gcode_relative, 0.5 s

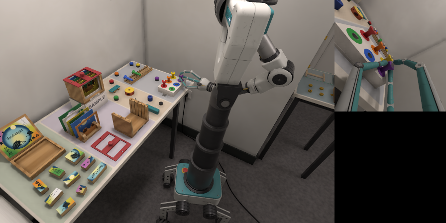R 181 -467 872, 86 -50 -5, -41 -76 50, 22, tips 0 -16 199, 16 9 200, -15 9 199. Base. Camera 180 680 1595, 5 -74 -68, -99 -11 4

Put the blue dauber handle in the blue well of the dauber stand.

G91 G1 X12.0 Y4.6 Z39.5 A2.1 B6.0 C2.7 S35.9
M100 (thumb) 0.0 -9.3 0.5
M100 (index) 5.7 3.1 0.3
M100 (middle) -6.2 2.9 0.4
